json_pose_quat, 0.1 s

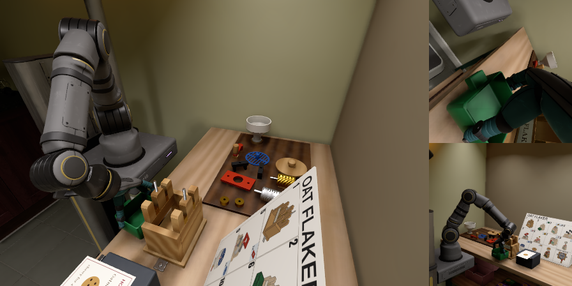R 301 -208 57, 25 -3 -97, 1 100 -3, 81, tips 25 -12 102, 15 93 102, 1 85 105. Base. Camera 606 -464 453, -31 80 -51, 94 35 -2
{"arm": {"position": [0.301, -0.208, 0.057], "rotation": [0.124, 0.004, 0.992, -0.017], "gripper": 0.081, "thumb": [0.025, -0.012, 0.102], "index": [0.015, 0.093, 0.102], "middle": [0.001, 0.085, 0.105]}, "base": [0.000, 0.000, 0.000]}

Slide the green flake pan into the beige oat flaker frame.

{"arm": {"position": [0.296, -0.207, 0.054], "rotation": [0.125, 0.004, 0.992, -0.017], "gripper": 0.074, "thumb": [0.022, -0.004, 0.104], "index": [0.016, 0.082, 0.106], "middle": [0.001, 0.082, 0.105]}}
